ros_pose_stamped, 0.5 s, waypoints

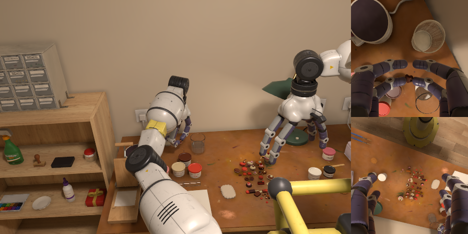R 572 0 269, 0 0 -100, -33 94 0, 202, tips 29 -117 235, 29 116 235, -29 116 235, -29 -116 235. L 950 470 75, 9 11 -99, 83 -56 1, 12, tips 30 20 209, 29 -18 208, -29 -22 211, -29 22 211. Camera -336 431 958, 87 2 -50, -1 -100 -6
right_pose: {position: {x: 0.5716, y: 0.0002, z: 0.2689}, orientation: {x: 0.167, y: -0.986, z: 0.000, w: 0.000}}
right_gripper: {position: 0.2017}
right_thumb: {thumb_x: 0.0295, thumb_y: -0.1166, thumb_z: 0.2347}
right_index: {index_x: 0.0295, index_y: 0.1164, index_z: 0.2347}
right_middle: {middle_x: -0.0295, middle_y: 0.1164, middle_z: 0.2347}
right_ring: {ring_x: -0.0295, ring_y: -0.1164, ring_z: 0.2347}
left_pose: {position: {x: 0.9497, y: 0.4700, z: 0.0754}, orientation: {x: -0.880, y: -0.469, z: -0.064, w: 0.028}}
left_gripper: {position: 0.0124}
left_thumb: {thumb_x: 0.0295, thumb_y: 0.0201, thumb_z: 0.2088}
left_index: {index_x: 0.0295, index_y: -0.0178, index_z: 0.2082}
left_middle: {middle_x: -0.0295, middle_y: -0.0222, middle_z: 0.2111}
left_ring: {ring_x: -0.0295, ring_y: 0.0219, ring_z: 0.2107}

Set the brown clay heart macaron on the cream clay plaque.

right_pose: {position: {x: 0.5711, y: 0.0001, z: 0.2692}, orientation: {x: 0.167, y: -0.986, z: 0.000, w: 0.000}}
left_pose: {position: {x: 0.8812, y: 0.4214, z: 0.1112}, orientation: {x: -0.912, y: -0.404, z: -0.061, w: 0.027}}
left_gripper: {position: 0.0120}
left_thumb: {thumb_x: 0.0295, thumb_y: 0.0204, thumb_z: 0.2084}
left_index: {index_x: 0.0295, index_y: -0.0178, index_z: 0.2081}
left_middle: {middle_x: -0.0295, middle_y: -0.0167, middle_z: 0.2083}
left_ring: {ring_x: -0.0295, ring_y: 0.0160, ring_z: 0.2083}
